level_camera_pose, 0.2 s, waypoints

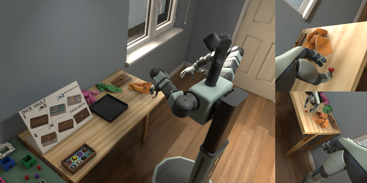R 516 1077 1605, -2 100 -1, -100 -2 8, 81, tips 13 -10 103, 18 89 104, 3 90 105, -11 90 102. L 224 1160 1444, -1 100 0, 55 0 -84, 26, tips 12 -20 105, 20 -59 106, 5 -59 105, -8 -34 56. Base. Camera 1194, 5 62 79, 100 -8 0
R629769651498600499400498508081t500500500i500500500m500500500r500500500 L556790611499600500555500416026t500500500i500500500m500500500r500500500 B500500500

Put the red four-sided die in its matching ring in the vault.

L556791611499600500554500416026m500500499
